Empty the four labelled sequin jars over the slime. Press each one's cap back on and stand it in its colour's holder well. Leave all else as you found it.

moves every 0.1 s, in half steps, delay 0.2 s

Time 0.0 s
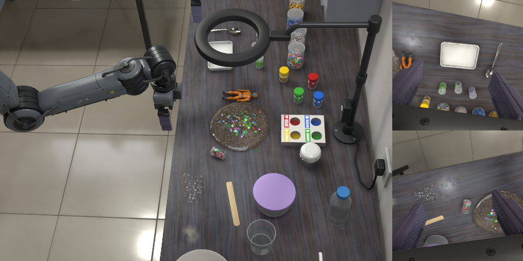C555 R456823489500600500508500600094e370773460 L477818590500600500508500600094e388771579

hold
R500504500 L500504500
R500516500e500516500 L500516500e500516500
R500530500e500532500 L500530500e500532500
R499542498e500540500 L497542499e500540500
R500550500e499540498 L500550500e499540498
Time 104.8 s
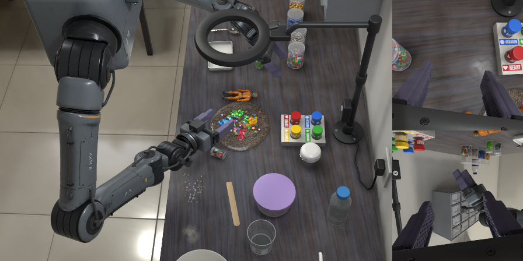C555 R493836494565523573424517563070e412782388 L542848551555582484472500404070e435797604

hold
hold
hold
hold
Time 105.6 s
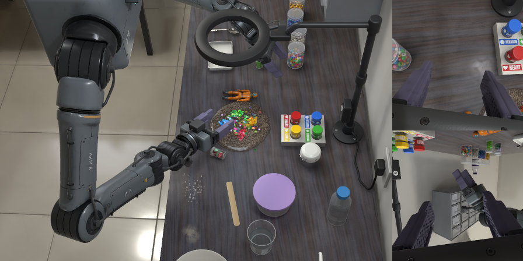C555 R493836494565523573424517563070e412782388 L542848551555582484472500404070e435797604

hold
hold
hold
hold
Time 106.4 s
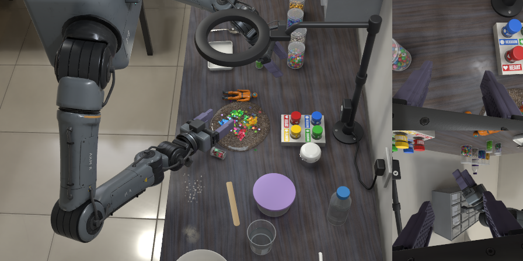C555 R493836494565523573424517563070e412782388 L542848551555582484472500404070e435797604

hold
hold
hold
hold
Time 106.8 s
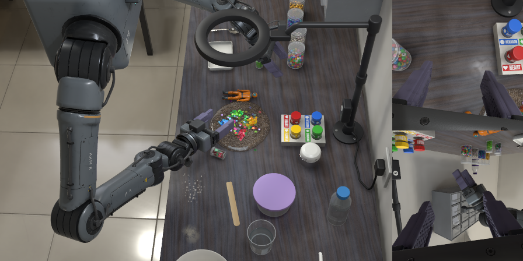C555 R493836494565523573424517563070e412782388 L542848551555582484472500404070e435797604

done
